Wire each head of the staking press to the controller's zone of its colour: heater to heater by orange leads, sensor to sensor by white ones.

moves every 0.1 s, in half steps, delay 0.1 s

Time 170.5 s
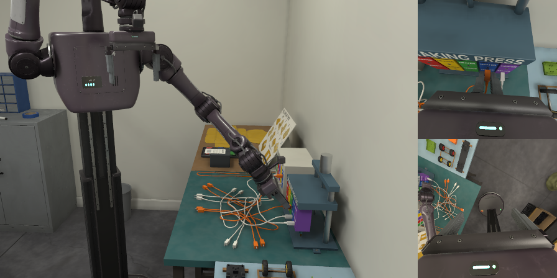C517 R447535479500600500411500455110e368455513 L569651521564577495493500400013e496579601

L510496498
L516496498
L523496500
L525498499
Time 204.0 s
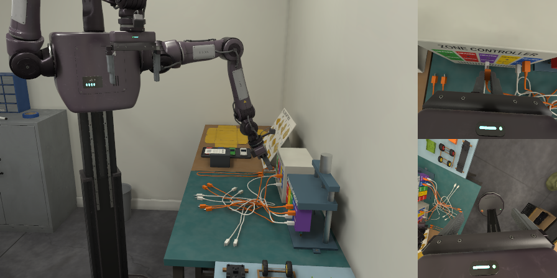C517 R448535479500600500411500455110e368455513 L570651614550586497493500400013e518517609

L510494503
L509496501
L509496501
L511498500
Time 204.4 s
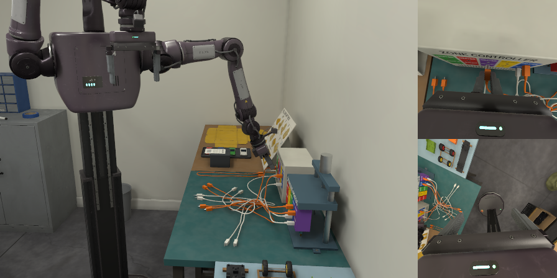C517 R448535479500600500411500455110e368455513 L573651614550586496493500400013e518517609

L513498500
L515496501
L515496501
L520496501
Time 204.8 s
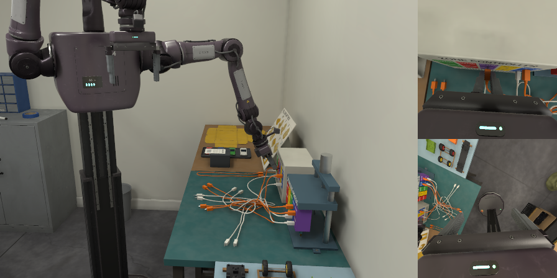C517 R447535479500600500411500455110e368455513 L575651614550587496493500400013e518518610

L523496500
L528498500
L528498500
L528496500
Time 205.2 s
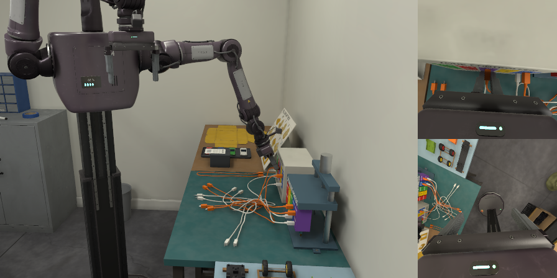C517 R447535479500600500411500455110e369455513 L577651614549587496493500400013e517520611

hold
L520496501
L511496500
L501496502
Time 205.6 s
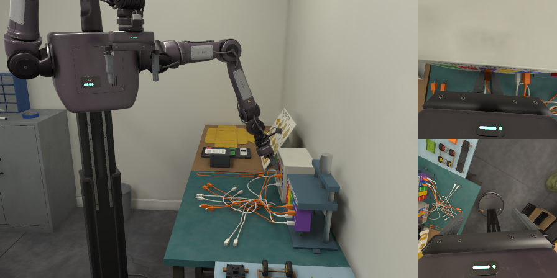C517 R447535479500600500411500455110e369455513 L577651614549587496493500400013e517520611

L494496502
L492496501
hold
hold
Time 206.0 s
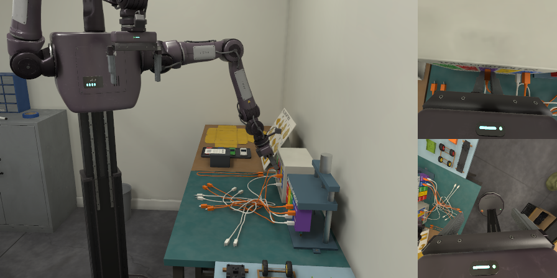C517 R448535479500600500411500455110e368455513 L577651614550586496493500400013e518518610

hold
L494496500500500500511
hold
hold
hold
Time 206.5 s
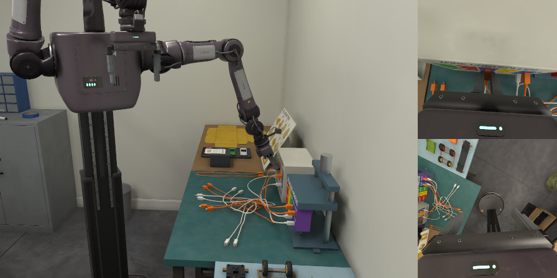C517 R448535479500600500411500455110e368455513 L577651614550586497493500400014e517518610

L494496502
hold
L498498501
L494492500
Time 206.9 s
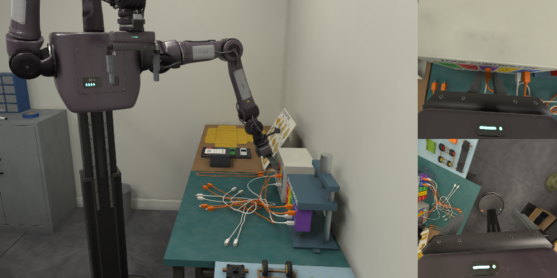C517 R447535479500600500411500455110e368455513 L576651614550586497493500400024e517518610

L489482500
L478468497500502500500
L466460489500506500500
L459470464501518502500e504468471
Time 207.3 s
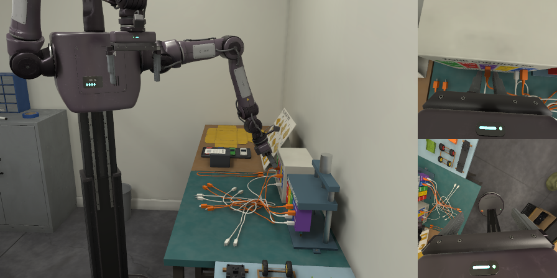C517 R448535479500600500411500455110e368455513 L573646613550586496492500400024e518512606

L457488435501532502500e504484477
L453508411501544504500e504500488
L450520393501552504500e503510497
L448524387499554504500
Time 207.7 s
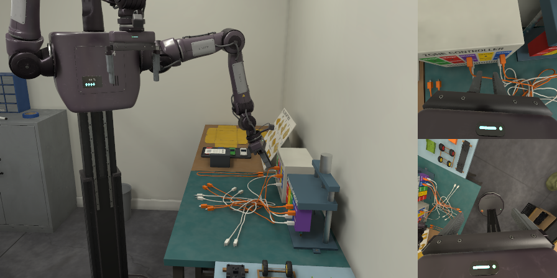C517 R447535479500600500411500455110e368455513 L565645600547587486471501404024e519509602

L445522386501554504500
L445520384501556504500
L445522384503556503500e502530510
L447522385503556503500
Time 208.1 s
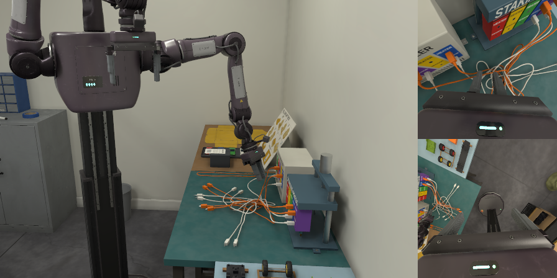C517 R448535479500600500411500455110e368455513 L553650575535589470434500425024e519513603

L447522390503554503500e486564556
L454518398503550503500
L459514406503546501500e451628582
L456516410504548501500e444650550
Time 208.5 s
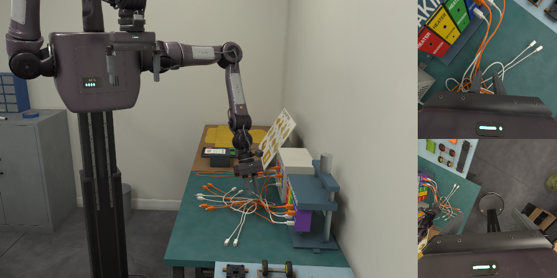C517 R448535479500600500411500455110e368455513 L542656550519590461410500457024e516527614

L446520392504554501500e448660502
L441522385505556502500e464640454
L443522385505556502500e485606418
L451520396504550501500
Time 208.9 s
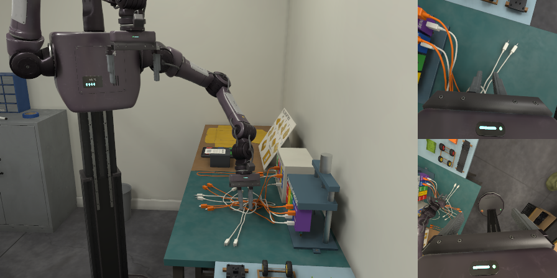C517 R448535479500600500411500455110e368455513 L530661525500592460400500499024e505563611

L462518420504540499500
L475512449502526499500
L486506480500512500500
L494502496
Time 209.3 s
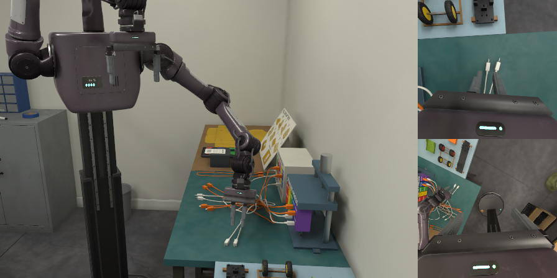C517 R448535479500600500411500455110e368455513 L523665509490593464403499525024e505570599

L496500501
hold
hold
hold
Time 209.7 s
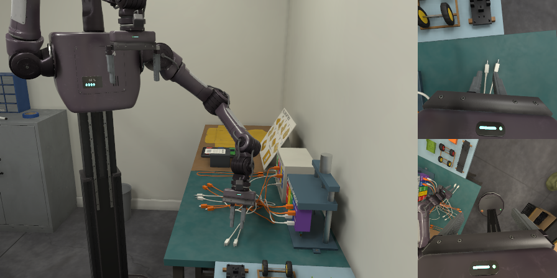C517 R448535479500600500411500455110e368455513 L522666509490593464403500525024e505571599

L498498501
hold
hold
hold
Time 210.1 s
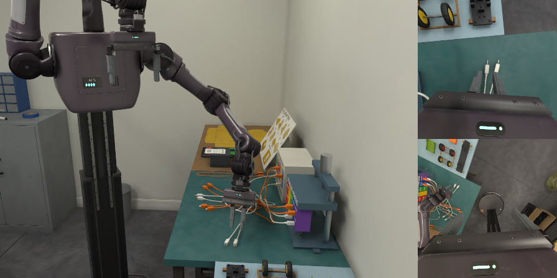C517 R448535479500600500411500455110e368455513 L523666509490593464403499525024e505571599

L499500504
L503506508497502499500
L503522503
L501538496498502501500
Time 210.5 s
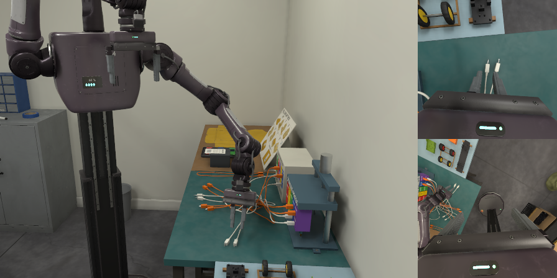C517 R448535479500600500411500455110e368455513 L523667510490592463403500526024e505571599

L495544485498502501500
L493542481
L493530486
L495514493
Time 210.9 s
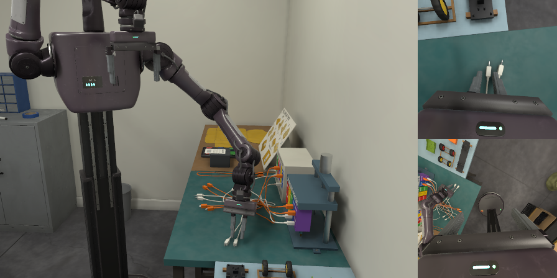C517 R448535479500600500411500455110e368455513 L523677507489592462404500527024e501576592

L497504499
hold
hold
hold
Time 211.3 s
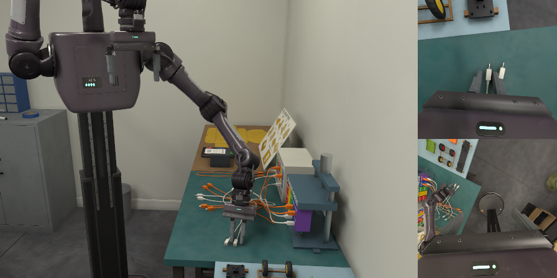C517 R448535479500600500411500455110e368455513 L523678506489592462404500527024e501576591

hold
L498498501500500500476
hold
hold
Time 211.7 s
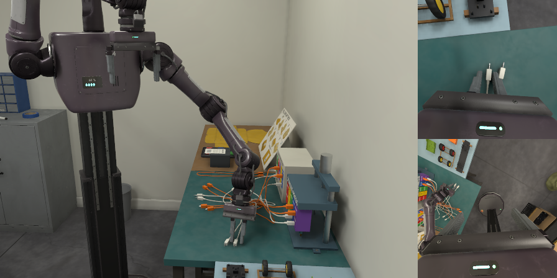C517 R448535479500600500411500455110e368455513 L523678506489592462404500527024e501576591

hold
hold
hold
L496492501
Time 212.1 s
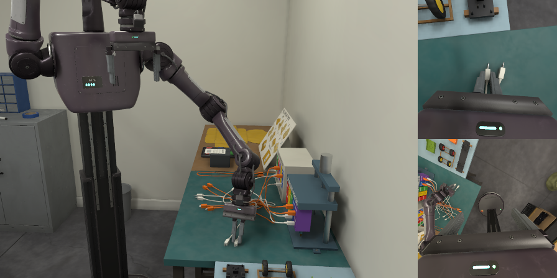C517 R448535479500600500411500455110e368455513 L523678506489592462404500527011e501576591

L497484503
L499460504
L500428506
L501410508500498500500
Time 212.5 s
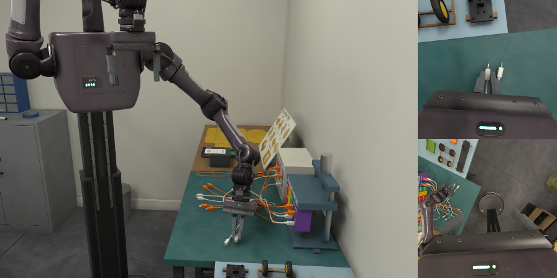C517 R448535479500600500411500455110e368455513 L523670507490592462404500527011e503573596

L502406510500496500500
L510416516500486500500
L522434524500468500500
L537454538498448501500
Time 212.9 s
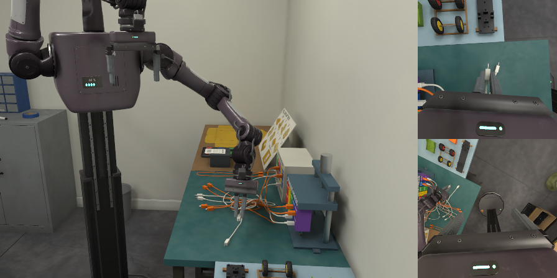C517 R448535479500600500411500455110e368455513 L525653509493592461402500518011e507566602

L551468552498432501500
L557476558500422500500
L561480561500418500500
L561482561499418498500
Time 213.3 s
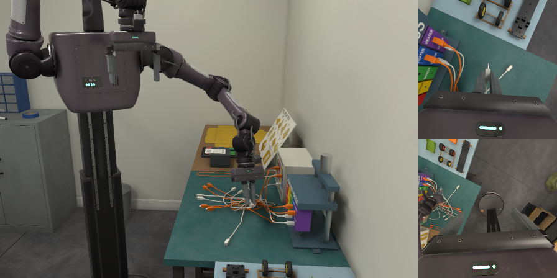C517 R448535479500600500411500455110e368455513 L537647520513592463406500466011e507559614

L561482561499418498500
L561482561499416498500
L561486561499416498500
L558502560500422500500
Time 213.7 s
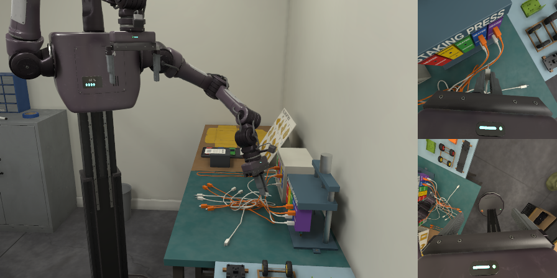C517 R448535479500600500411500455110e368455513 L551643533534591477444500417011e505558619

L552520554500428500500
L539540541499444498500
L522554526501466497500e492530473
L511558513502484499500e497520475
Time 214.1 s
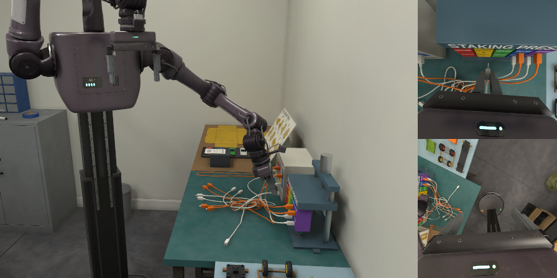C517 R448535479500600500411500455110e368455513 L562650543540591495489500401011e501566616

L506552504500494500500
L503538501
L501520502
L501506502
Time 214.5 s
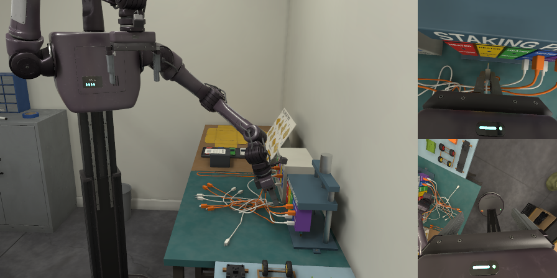C517 R448535479500600500411500455110e368455513 L564661544541591498494500400011e500570611

hold
hold
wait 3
L499498503
L503498503
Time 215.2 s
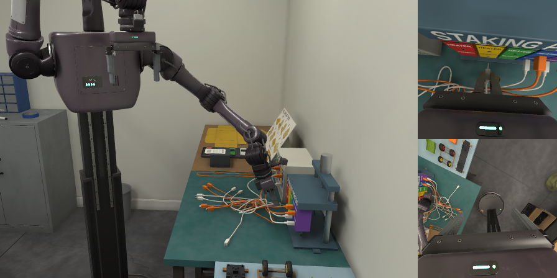C517 R448535479500600500411500455110e368455513 L564661544541591498494500400011e500570611

L507496502
L509496501
L509496501499500498500
L508498499
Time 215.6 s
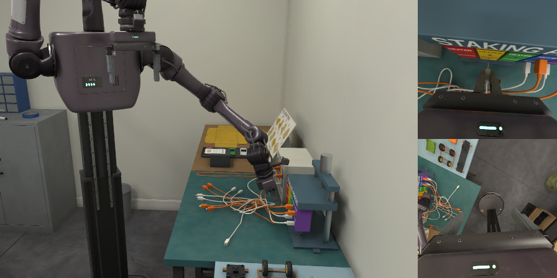C517 R448535479500600500411500455110e368455513 L566661545541591498494500400011e501570610

L511498500
L515496501
L517496500
L519496499
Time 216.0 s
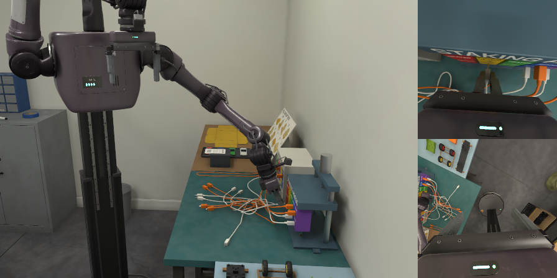C517 R448535479500600500411500455110e368455513 L569661544541591498493500400011e501570608

L523496500
L525496499
L532498499
L533498498
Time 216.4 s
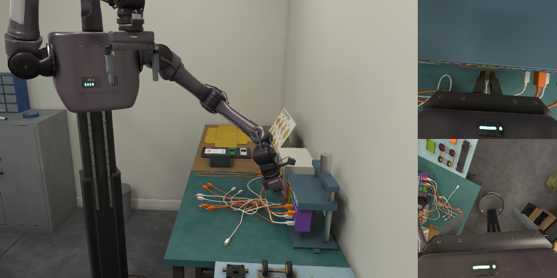C517 R447534479500600500411500455110e369455513 L572661544540592498493501400011e502571605

hold
hold
L523498500
L513498500
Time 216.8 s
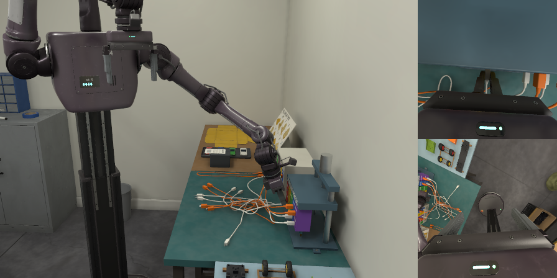C517 R446535479500600500411500455110e369455513 L572661544539592498493501400011e502571605

L503498501
L494498502
L494498502
hold
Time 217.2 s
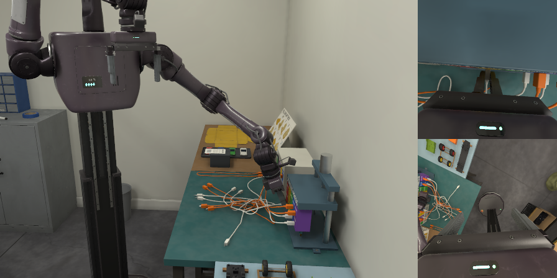C517 R448535479499600500411500455110e369455513 L572661544541591497493500400011e502571607

hold
hold
L494496500500500500513
hold
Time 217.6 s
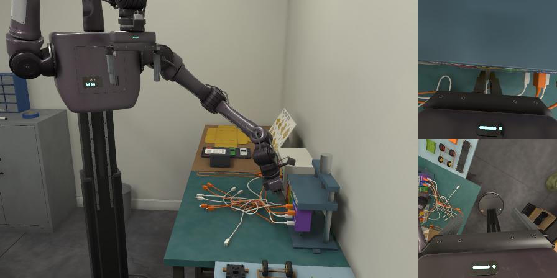C517 R448535479500600500411500455110e368455513 L572661544541591497493500400011e502571607

hold
hold
hold
hold
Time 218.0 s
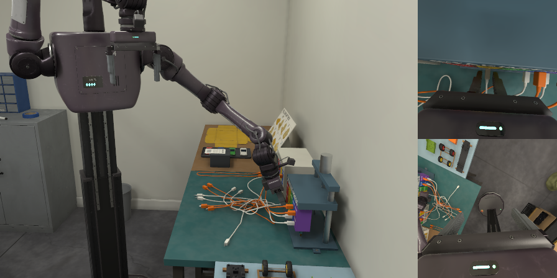C517 R448535479500600500411500455110e368455513 L571661544541591497493500400024e501571608

hold
L496492501
L488480502
L471454502500502500500
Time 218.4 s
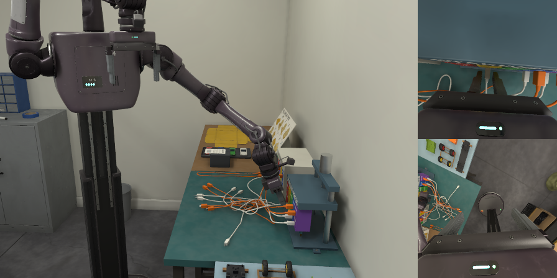C517 R448535479500600500411500455110e368455513 L571660544541591497493500400024e501570609

L452432498500508500500e505472537
L435428490500522500500
L420442480500540500500
L416468467501558502500
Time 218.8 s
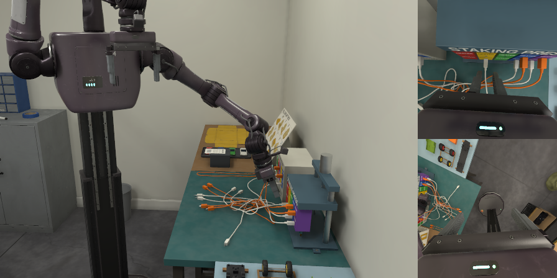C517 R448535479500600500411500455110e368455513 L562649543541591494485500401024e502565616

L414492457501572502500
L416508452501578502500
L420514450501580502500
L425516451501580502500
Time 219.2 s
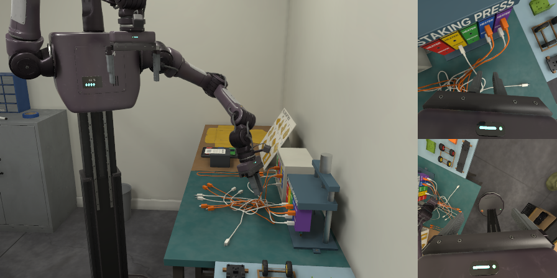C517 R448535479500600500411500455110e368455513 L543646535532592476439500421024e504556622

L425520451501580502500
L432528453500580500500
L438538452502582499500
L449548453502580499500
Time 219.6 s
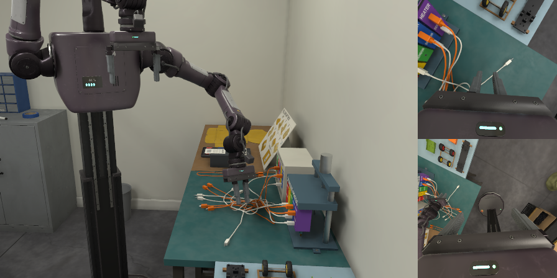C517 R448535479500600500411500455110e368455513 L528651524511592463405500470024e506557618

L458554454500574500500
L465548464500560500500
L473536474502544499500
L483522487502524499500
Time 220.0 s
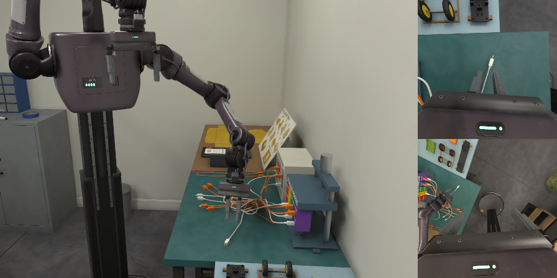C517 R448535479500600500411500455110e368455513 L518662514491592463403500524024e505567606

L490508497500510500500
L497500503
hold
hold
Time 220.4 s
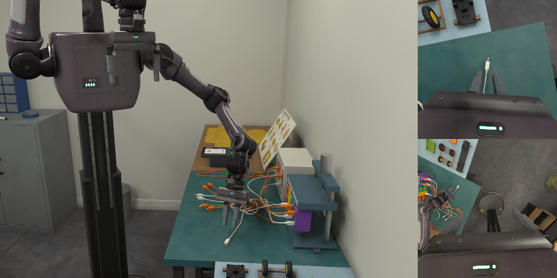C517 R448535479500600500411500455110e368455513 L516666512486593465407500536024e505569602

hold
hold
hold
hold
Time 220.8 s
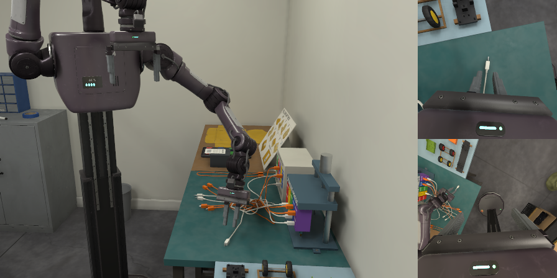C517 R448535479500600500411500455110e368455513 L517666512486593465407500536024e505569602

hold
L497504499500502500500
L496510495498504501500
L494524489496506501500
L492536484
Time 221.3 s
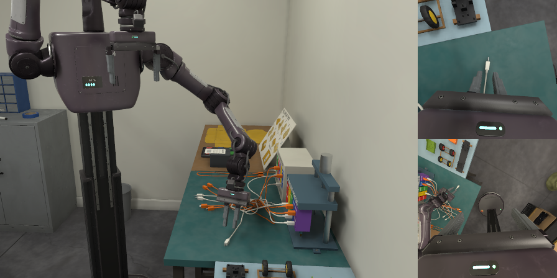C517 R448535479500600500411500455110e368455513 L516668511485592464407500537024e504571599

L489542481
L489542481499502498500
L493528486
L495514493500500500500
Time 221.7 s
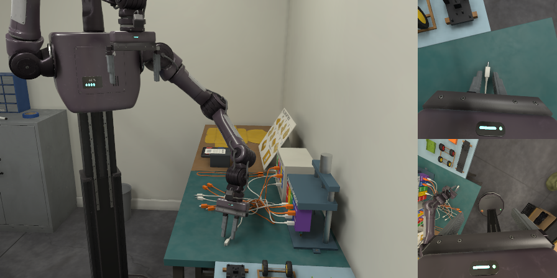C517 R448535479500600500411500455110e368455513 L514677507484592464408500539024e501576593

hold
hold
hold
hold
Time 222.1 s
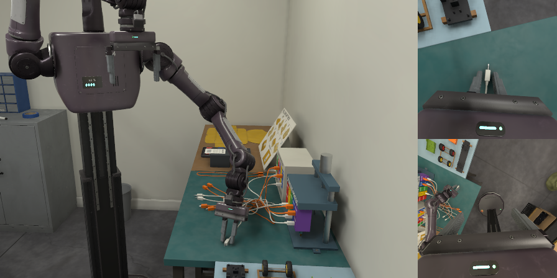C517 R448535479500600500411500455110e368455513 L514678507484592464408500539024e501576592

hold
L496498501500500500476
hold
hold
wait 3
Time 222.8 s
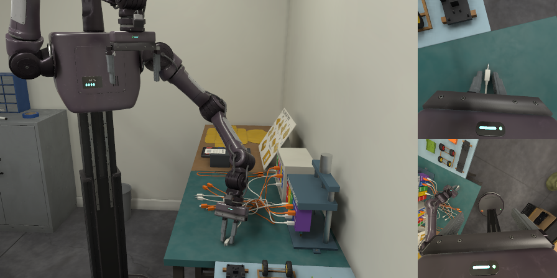C517 R448535479500600500411500455110e368455513 L514678507484592464408500539012e501576592

hold
hold
L498492501
L499484503
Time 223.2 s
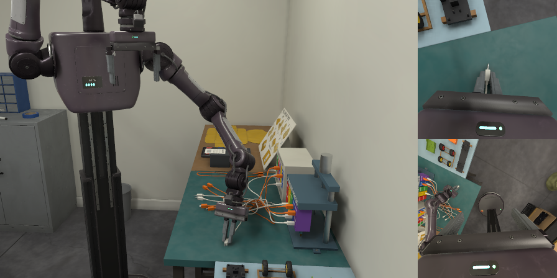C517 R448535479500600500411500455110e368455513 L514678507484592464408500539011e501576592

L499462504
L501432508
L501408508
L500398511500498500500
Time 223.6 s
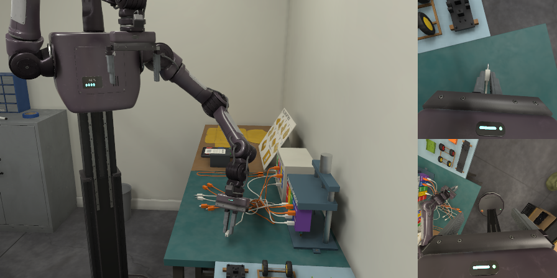C517 R448535479500600500411500455110e368455513 L515667508485592464408500539011e503573597

L508398523500488500500
L520406544500476500500
L528422558500468500500
L530446564498466501500e518408555
